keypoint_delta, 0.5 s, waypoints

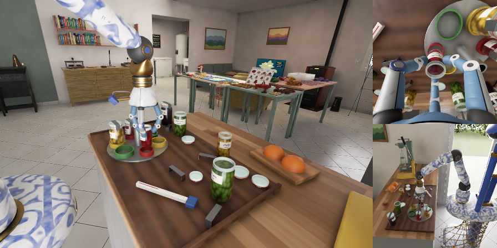R -130 259 566, 0 100 0, 1 0 100, 35, tips 0 -24 146, 22 13 146, -22 13 146. Base. Camera 366, 1 38 93, 100 -3 0

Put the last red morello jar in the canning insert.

R499509504503500514496500485t500516493i480488489m521488489 B500500500
